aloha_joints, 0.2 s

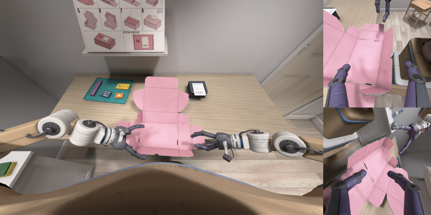R joints 34 71 -86 119 -11 13 54, 241 -164 948, 15 86 -48, 41 39 83, 50, tips 0 -34 146, 0 33 147. L joints 36 52 -67 133 -47 -23 147, 238 90 964, 10 -69 -72, -99 -12 -1, 126, tips 0 75 146, 0 -74 147. Torso joints 615. Base. Head 0 56. Camera 85 -1 1472, 56 0 -83, 0 -100 0
[0.626, 0.906, -1.164, 2.321, -0.825, -0.394, 2.570, 1.00, 0.000, 0.075, 0.146, 0.000, -0.074, 0.147, 0.595, 1.237, -1.509, 2.071, -0.194, 0.229, 0.934, 0.39, 0.000, -0.034, 0.146, 0.000, 0.033, 0.147, 0.615, 0.000, 0.000, 0.000, 0.002, 0.978]

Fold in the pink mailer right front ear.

[0.569, 0.800, -1.200, 2.213, -0.792, -0.460, 2.558, 1.00, 0.000, 0.075, 0.146, 0.000, -0.074, 0.146, 0.525, 1.233, -1.567, 1.989, -0.146, 0.366, 0.566, 0.40, 0.000, -0.034, 0.146, 0.000, 0.033, 0.147, 0.615, 0.000, 0.000, 0.000, 0.003, 0.978]
